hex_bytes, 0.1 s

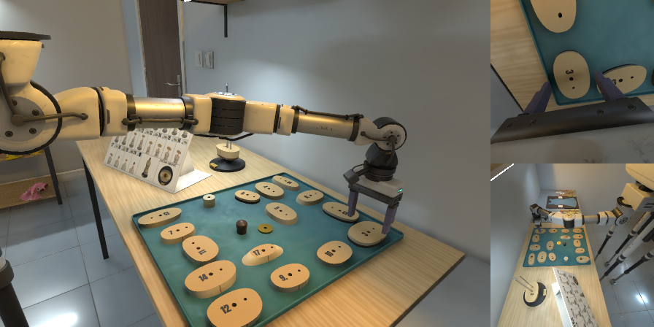R 316 391 604, 0 100 1, -61 0 79, 82. Base. Camera 447, 1 37 93, 100 -2 0

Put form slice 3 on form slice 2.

82E804829800800800408800800800
